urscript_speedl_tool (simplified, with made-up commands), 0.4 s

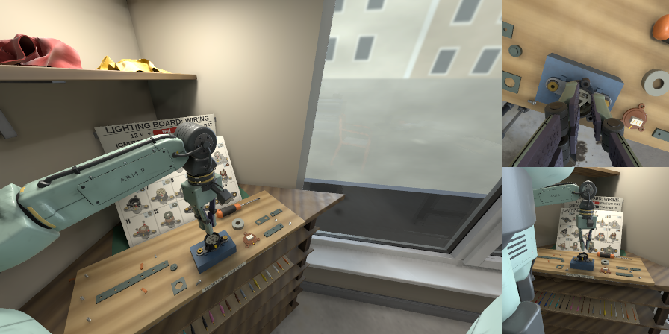R -118 361 343, 0 100 0, 58 0 82, 12. Base. Camera 484, 0 47 88, 100 0 0

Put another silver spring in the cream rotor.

speedl(in_tool([0.073, -0.073, 0.001, 0.00, 0.00, 0.00]), a=5)
rq_move(223)
set_base([0.000, 0.000, 0.000])
